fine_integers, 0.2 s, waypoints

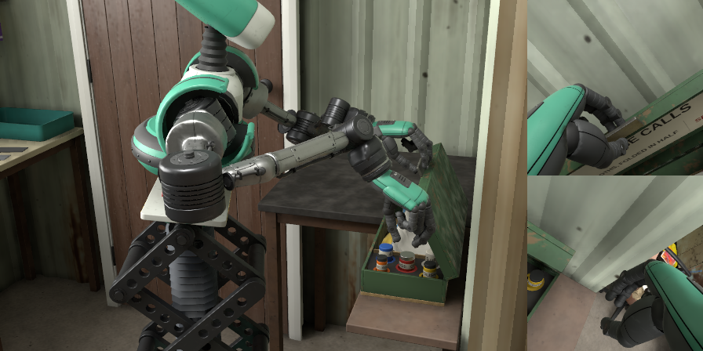R 425 -343 968, 0 0 -100, 93 -38 0, 22, tips 15 29 124, 24 65 126, 7 65 126, -10 40 66, -21 39 59. L 505 -68 1012, 54 -19 -82, -78 28 -57, 11, tips 15 -34 124, 24 -60 125, 7 -60 126, -9 -40 66, -21 -39 59. Base. Camera 188 -1410 1487, -2 94 -34, 100 1 -3
42488,-34290,96782,-26038,-17516,-21,2162,1508,2851,12437,2381,6516,12563,650,6512,12560,-983,4029,6598,-2132,3875,5945,50531,-6750,101158,-15633,22124,-6894,1136,1540,-3373,12402,2365,-6009,12514,655,-6010,12557,-943,-4004,6569,-2109,-3898,5936,0,0,0

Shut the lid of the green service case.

42485,-34285,96785,-26039,-17516,-20,2159,1547,2862,12423,2427,6557,12574,654,6528,12566,-987,4030,6613,-2081,3891,5920,50001,-6539,100935,-15582,22049,-7046,1196,1548,-3352,12406,2364,-5989,12508,657,-6000,12556,-945,-4012,6567,-2065,-3822,5874,5,-1,-3
